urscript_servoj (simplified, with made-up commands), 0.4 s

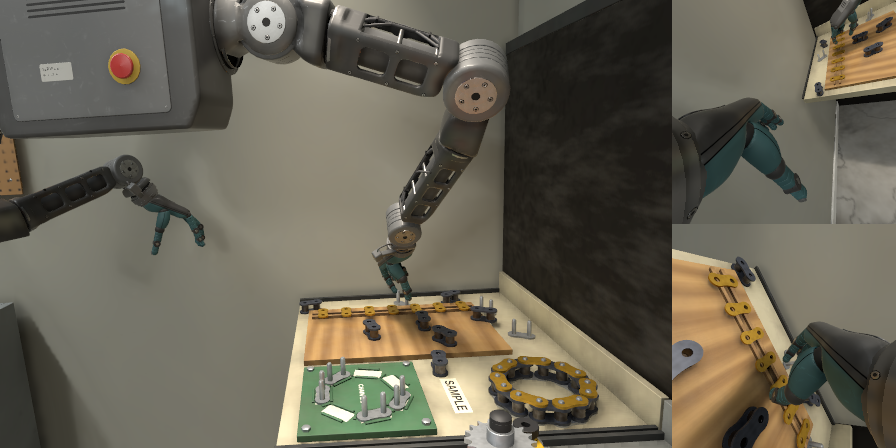R joints 3 77 -58 103 -13 -20 59, 376 -430 78, 15 -28 -95, 86 52 -2, 31, tips 15 15 124, 15 78 125, 7 44 74, -10 40 66. L joints -17 21 -17 130 27 -71 -18, 352 121 209, -1 -1 -100, -71 71 0, 96, tips 15 12 123, 21 -106 124, 4 -106 125, -13 -107 122. Torso joints 609. Base. Camera -713 -439 456, 97 14 -18, 14 -99 -5
right: servoj([0.0590, 1.3413, -1.0101, 1.8041, -0.2255, -0.3430, 1.0289])
right: rq_move(172)
right: set_thumb([0.015, 0.015, 0.124])
right: set_index([0.015, 0.078, 0.125])
right: set_middle([0.007, 0.044, 0.074])
right: set_ring([-0.010, 0.040, 0.066])
left: servoj([-0.2944, 0.3741, -0.2924, 2.2733, 0.4660, -1.2442, -0.3056])
left: rq_move(0)
left: set_thumb([0.015, 0.012, 0.123])
left: set_index([0.021, -0.106, 0.124])
left: set_middle([0.004, -0.106, 0.125])
left: set_ring([-0.013, -0.107, 0.122])
set_torso([0.609])
set_base([0.000, 0.000, 0.0000])

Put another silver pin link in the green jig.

right: servoj([0.5215, 1.1973, -1.3428, 1.5388, 0.1658, -0.1621, 0.4827])
right: set_ring([-0.010, 0.040, 0.065])
left: servoj([-0.2957, 0.3747, -0.2914, 2.2739, 0.4675, -1.2443, -0.3059])
set_base([0.000, 0.000, 0.0004])
